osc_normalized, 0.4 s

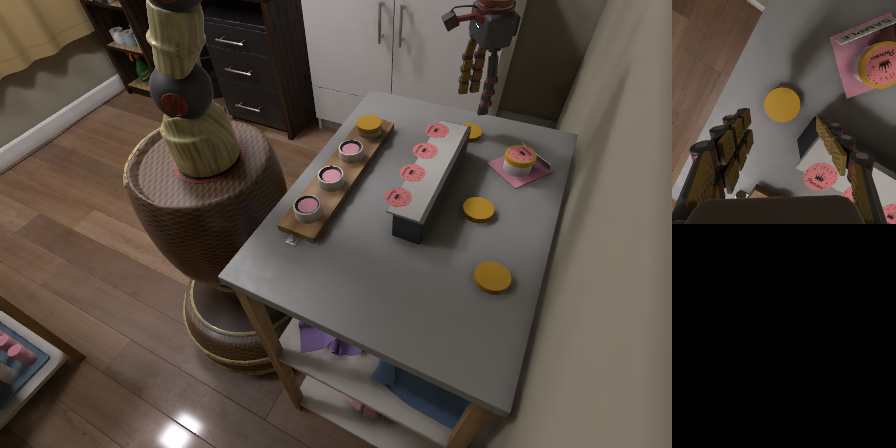R 661 59 106, 1 0 -100, 22 -98 0, 74. Base. Camera 476 -729 601, -12 64 -76, 99 10 -7

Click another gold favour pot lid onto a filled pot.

[0.005, 0.005, -0.121, 0.000, 0.000, 0.000, -0.13, 0.000, 0.000, 0.000]
